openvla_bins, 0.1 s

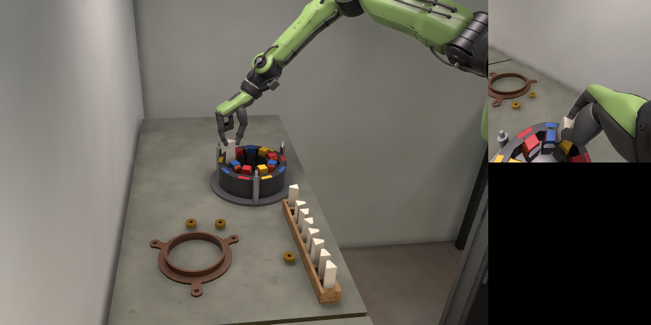R -37 -60 1252, 0 96 28, -98 6 -21, 7, tips 15 31 124, 16 60 125, 7 45 63, -10 43 56. Base. Camera 725, 2 -86 -50

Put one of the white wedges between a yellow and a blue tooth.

129 135 132 128 128 128 0 128 128 128 128 128 128 128 128 128 128 128 128 128 128 128
